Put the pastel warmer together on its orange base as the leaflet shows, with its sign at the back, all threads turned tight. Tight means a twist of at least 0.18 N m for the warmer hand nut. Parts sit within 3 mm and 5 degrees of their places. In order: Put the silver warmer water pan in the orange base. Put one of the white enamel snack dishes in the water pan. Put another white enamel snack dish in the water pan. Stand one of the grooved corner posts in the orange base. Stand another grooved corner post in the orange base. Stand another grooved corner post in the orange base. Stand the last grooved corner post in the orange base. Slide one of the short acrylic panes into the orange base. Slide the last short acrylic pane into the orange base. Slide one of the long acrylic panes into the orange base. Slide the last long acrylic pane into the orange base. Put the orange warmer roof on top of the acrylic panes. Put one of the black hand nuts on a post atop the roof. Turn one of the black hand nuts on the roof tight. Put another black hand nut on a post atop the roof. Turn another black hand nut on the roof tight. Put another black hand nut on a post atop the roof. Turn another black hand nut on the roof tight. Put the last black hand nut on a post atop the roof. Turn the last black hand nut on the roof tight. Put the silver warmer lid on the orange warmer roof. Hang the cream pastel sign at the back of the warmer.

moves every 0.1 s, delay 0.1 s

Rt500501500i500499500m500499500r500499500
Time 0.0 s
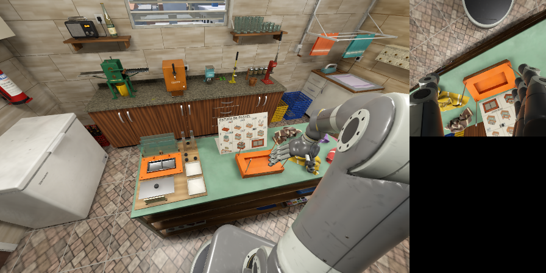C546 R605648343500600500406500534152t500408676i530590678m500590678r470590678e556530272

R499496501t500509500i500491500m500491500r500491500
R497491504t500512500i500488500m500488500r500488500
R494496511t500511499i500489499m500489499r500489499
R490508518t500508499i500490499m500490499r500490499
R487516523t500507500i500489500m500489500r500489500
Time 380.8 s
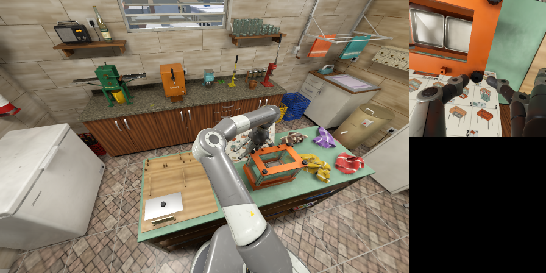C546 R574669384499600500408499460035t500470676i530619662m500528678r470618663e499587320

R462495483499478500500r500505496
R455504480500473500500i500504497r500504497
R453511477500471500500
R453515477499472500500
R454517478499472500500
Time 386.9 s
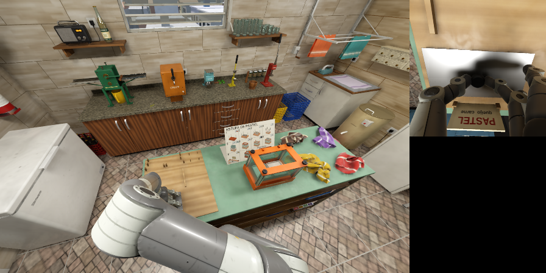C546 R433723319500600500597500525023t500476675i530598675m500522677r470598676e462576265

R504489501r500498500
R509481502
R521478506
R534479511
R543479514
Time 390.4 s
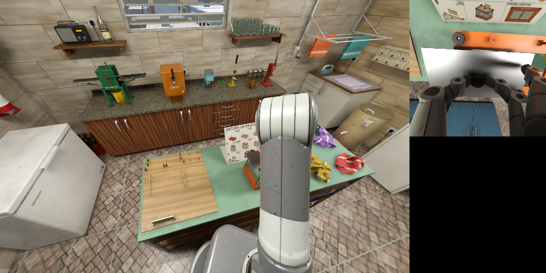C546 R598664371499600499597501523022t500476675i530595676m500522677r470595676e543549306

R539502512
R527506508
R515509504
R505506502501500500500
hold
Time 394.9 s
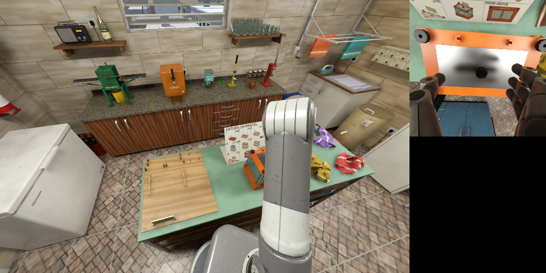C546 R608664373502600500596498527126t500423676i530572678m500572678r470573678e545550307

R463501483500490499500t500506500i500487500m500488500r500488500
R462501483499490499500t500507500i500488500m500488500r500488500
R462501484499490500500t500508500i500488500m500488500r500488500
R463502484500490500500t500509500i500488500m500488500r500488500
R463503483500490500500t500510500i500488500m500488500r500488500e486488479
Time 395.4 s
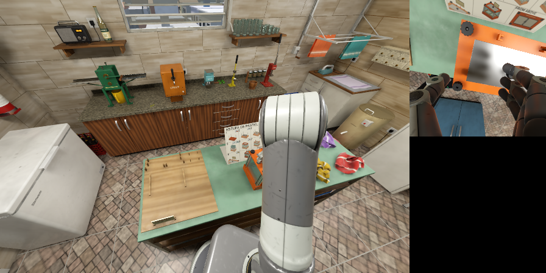C546 R588665364503600501590497544099t500432676i530555678m500554678r470555678e537540294

R462503483500490500500t500511500i500488500m500488500r500488500
R462504484499491500500t500511500i500488500m500488500r500488500
R463505484499491500500t500511500i500488500m500488500r500488500
R464506484500490500500t500511500i500488500m500488500r500488500
R464507484500490500500t500511500i500488500m500488500r500488500
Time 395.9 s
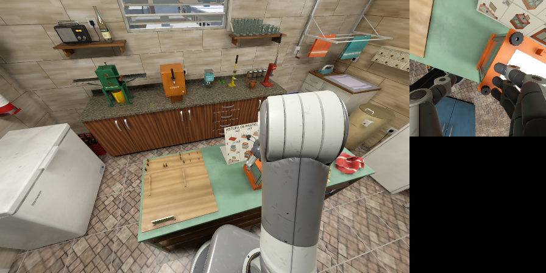C546 R567667355504600502580496560068t500446676i530537678m500537678r470538678e531535283

R463509484500490500500t500512500i500488500m500488500r500488500
R463510484500491500500t500512500i500488500m500488500r500488500
R464511483500491500500t500512500i500494500m500495500r500490500
R465510483500491500500t500513500i500495500m500495500r500494500
R465510484500491500500t500513500i500496500m500496500r500496500
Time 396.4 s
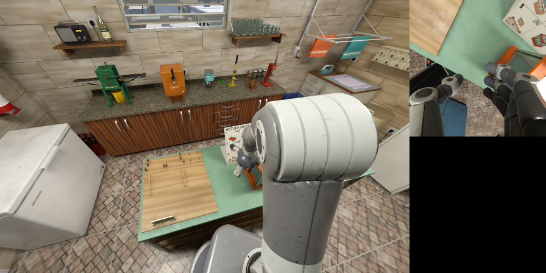C546 R547672346504600503567495574037t500462676i530522678m500522678r470521678e528532275

R464511484501490500500t500513500i500497500
R463511484501490500500t500506500i500499500m500499500
R464510484500491500500t500507498i500496499m500496499r500496499
R464510483500491500500t500504500i500499500m500499500r500500499
R465511483500491500500t500506498i500498499m500497499r500498499
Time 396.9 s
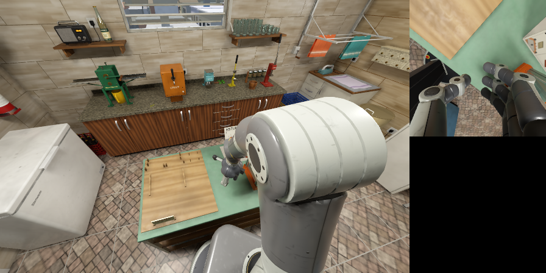C546 R527678337504600505553494585019t500475676i530518678m500518678r470517678e523532271

R464510484501490500500t500512496i500495498m500495498r500495498
R464510484501490500500t500501500i500501500m500501500r500500501
R464510483500491500500t500504499i500498500m500499500r500498500e484503495
R464510484500491501500t500496502i500504501m500504501r500504501e483504496
R464510484500491501500
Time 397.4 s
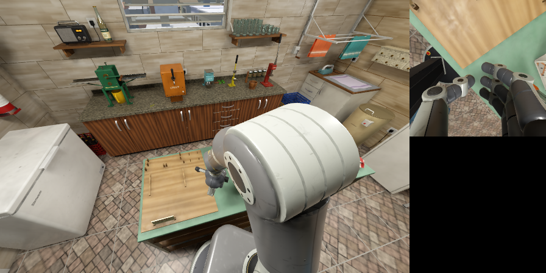C546 R507684328504600507537492593011t500482674i530516677m500516677r470516677e515533268

R465511484501491500500
R464510484501491500500
R464510483500490501500
R464510484500490501500
R465511484501490501500
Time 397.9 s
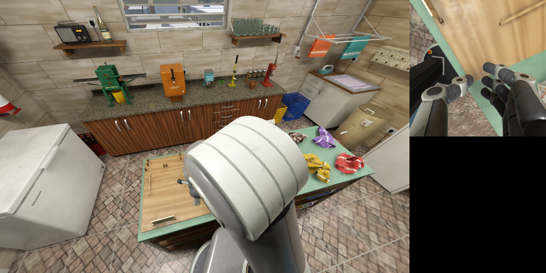C546 R487690319502600508519492598016t500479675i530519678m500519678r470518678e505537266

R464511483501491501500
R464510483500491500500
R464510484500491500500
R464510484501490501500
R464510484501490501500
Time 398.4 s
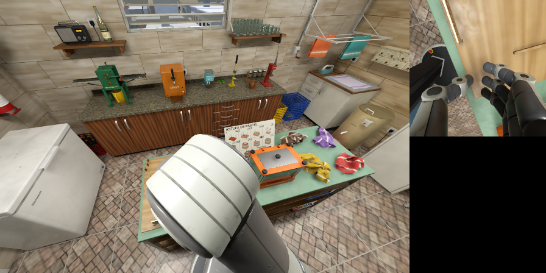C546 R467696309501600509502490600016t500479675i530519678m500519678r470518678e494542263

R464510483500491501500
R465511484500491501500
R465510484501491501500
R465510484501491500500
R467511485501491500500
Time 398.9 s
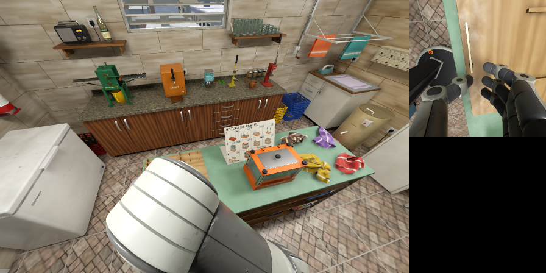C546 R447702300499599511484489598016t500479675i530519678m500519678r470518678e483548258

R476513489500493501500
R486513494500496501500
R495508498
hold
hold
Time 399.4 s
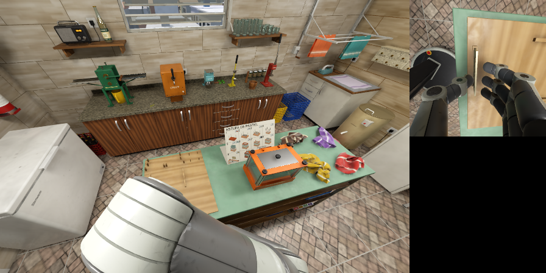C546 R438707296498599511475489596016t500479675i530519678m500519678r470518678e478553258

hold
hold
hold
R502509500
R503518500
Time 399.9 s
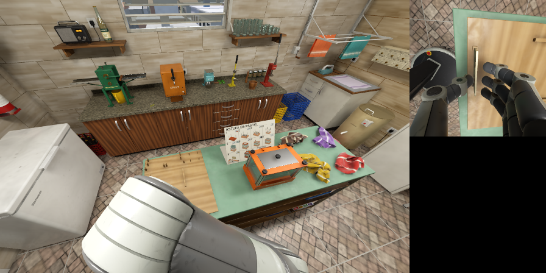C546 R438709296497599511475489596016t500479675i530519678m500519678r470519678e477554258

R502520500
R501517499
R501509499500499501500
hold
R500499500500500500500
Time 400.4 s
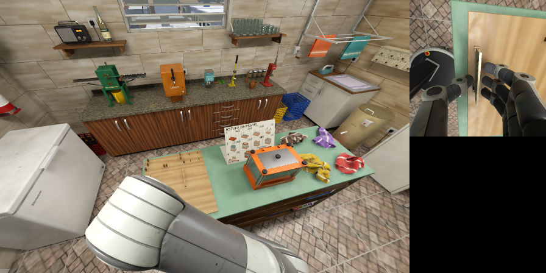C546 R439716296497599511475489596016t500479675i530519678m500519678r470519678e474558261

Rt500503500i500497500m500497500r500497500
R500500500t500504500i500496500m500496500r500496500
Rm500496500r500496500
Rt500504500i500496500m500496500r500496500
Rt500504500i500496500m500496500r500496500
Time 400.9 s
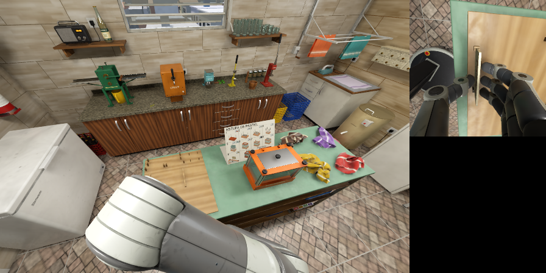C546 R439716296497599511475489596008t500483675i530515678m500515678r470515678e474558261

Ri500496500m500496500r500496500
Rt500504500i500496500m500496500r500496500
Rt500504500i500496500m500496500r500495500
Rt500499500i500496500m500495500r500495500
Rt500501500i500500499m500499500r500499500
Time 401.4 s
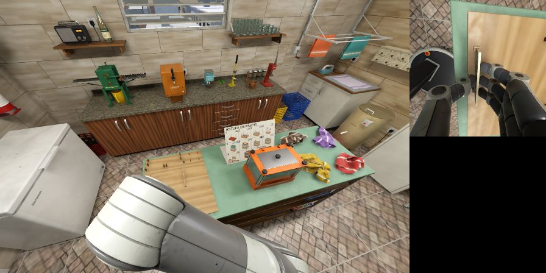C546 R439716296497599511475489596001t500486676i530510678m500510678r470510679e474558261

Rt500504498i500499499m500499499r500499499
Rt500508497i500499499m500499499r500499499
Rt500509496i500498499m500498498r500498498
Rt500508497i500497499m500497498r500497498
Rm500496498r500496498
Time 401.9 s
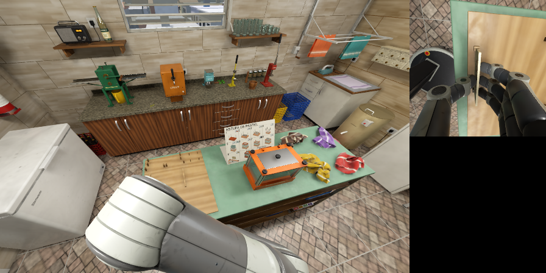C546 R439716296497599511475489596000t500487675i530511677m500510678r470510678e474558261

Rm500496499
hold
R500498500
R501488500
R504478502
R513475507
R523479512
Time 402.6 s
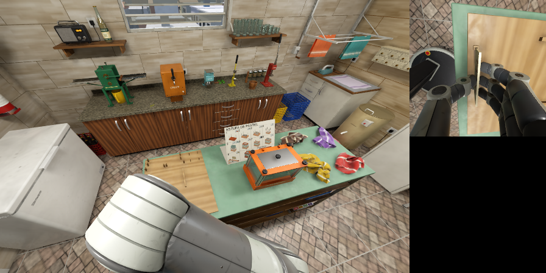C546 R440709297497599511475488596000t500487675i530511678m500510678r470510678e479552260

R532482519
R539482523
R543482524
R544483524
R544483525
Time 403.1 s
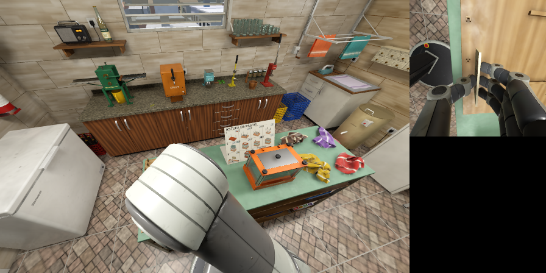C546 R460699308497599511475488596000t500487675i530511678m500510678r470510678e495542267

R543483525
R543482524
R543483524500501499500
R543483524
R543483524
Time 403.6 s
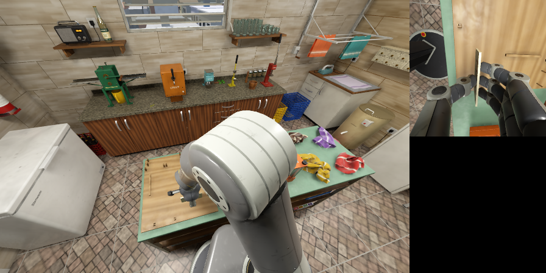C546 R484690322497599511475488596000t500487675i530511678m500510678r470510678e513535272

R543483524
R543483525
R543483525
R543482525
R543482524
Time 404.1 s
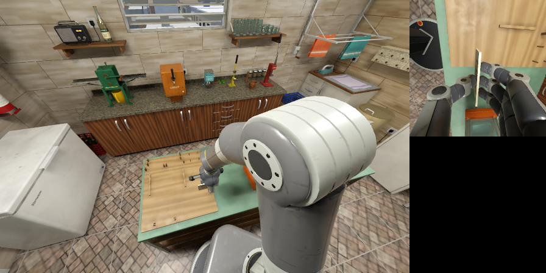C546 R507680335497599511475489596000t500487675i530511678m500510678r470510678e528531272

R543483524
R543484524
R543483525500501500500
R543482525e509501504
R543482525
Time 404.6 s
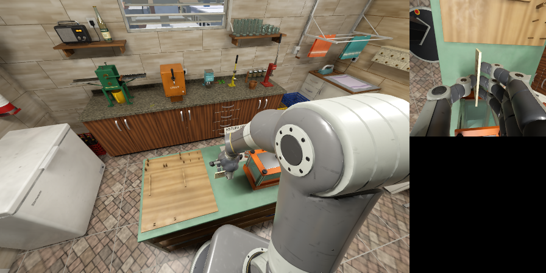C546 R531671349497599511476489596000t500487675i530511678m500510678r470510678e536530274

R542483525
R543484525
R544484525
R544485525
R544488525
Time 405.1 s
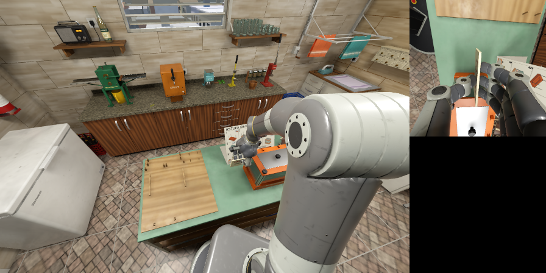C546 R555661363497599511476489596000t500487675i530511678m500510678r470510678e542532280

R545491525
R545493526
R545493526
R545494525
R546496525
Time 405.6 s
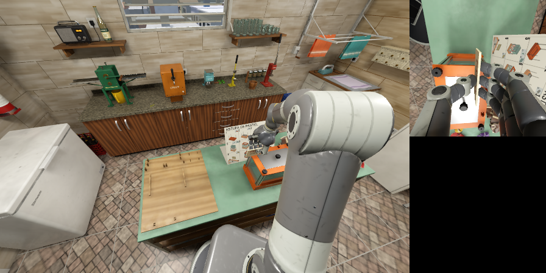C546 R579656377497599510476489597000t500487675i530511678m500510678r470510678e550539292

R546498526500501499500
R545500526
R540501523
R534502519
R523506513
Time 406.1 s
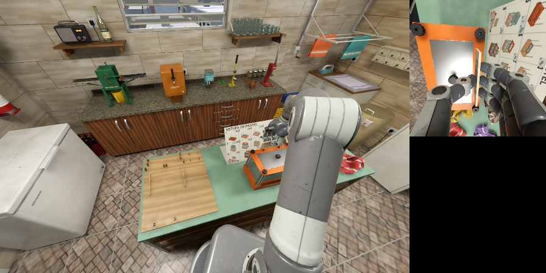C546 R603656391497599510477490597000t500487675i530511678m500510678r470510678e561550305

R513510508
R505508504
hold
hold
R500499499501500500500
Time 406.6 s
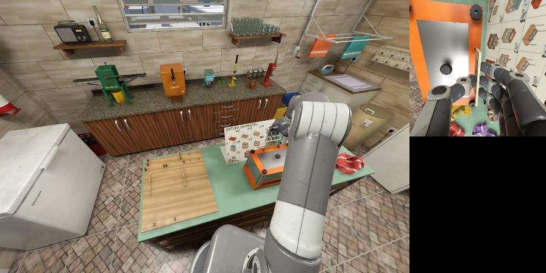C546 R608659394497599510477489597000t500487675i530511678m500510678r470510678e563553308

hold
hold
hold
R500501499
R501503499500499501500i500496499m500495498r500497500e500502503
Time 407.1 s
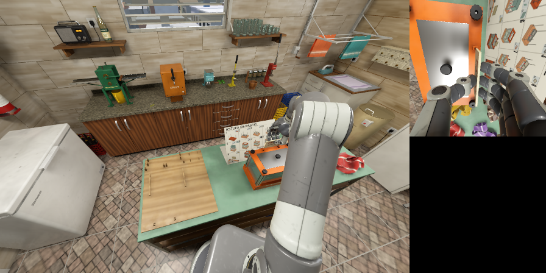C546 R608659394497599511477489597000t500487675i530511678m500510678r470510678e563553308

R501503499
R500503500
R500504500
R500505500
hold
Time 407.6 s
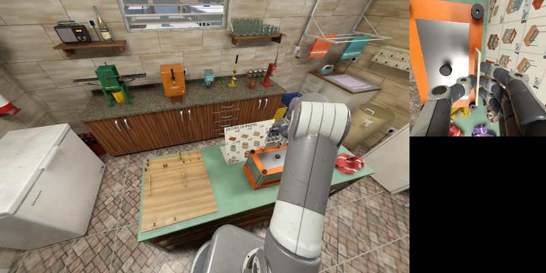C546 R609662394496599511476489596000t500487675i530510678m500510678r470510679e563554309

hold
hold
hold
R500503499
R500506499
R500507500
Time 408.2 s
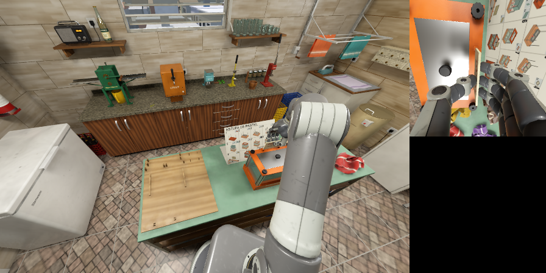C546 R609663393496599511476489596000t500487675i530510678m500510678r470510679e563554309

R500506500
hold
Rt500506498i500497499r500496498
R500500500
hold
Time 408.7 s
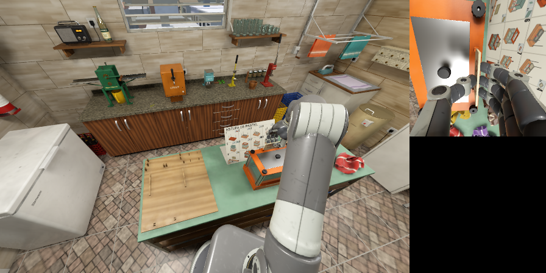C546 R609665393496599511476489596000t500487675i530510678m500510678r470510678e564555310

hold
Rt500505498i500497499m500497499r500498499
Rt500502500i500499500m500499500r500499500
Rt500499500i500501500m500501500r500501500
Rt500498500i500502500m500502500r500502500
Rt500496500i500504500m500503500r500503500
Rt500495500i500505500m500504500r500504500
Rt500492500i500508500m500508500r500509500
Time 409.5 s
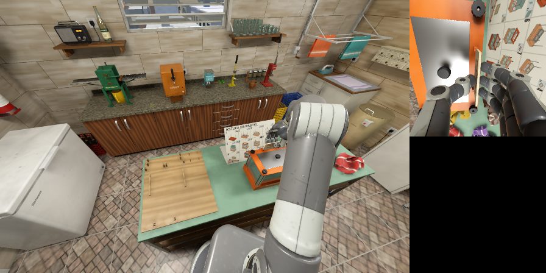C546 R609665393496599511476489596006t500483676i530514678m500513678r470513678e564555310

Rt500494500
hold
Rm500503500
hold
hold
R500487500
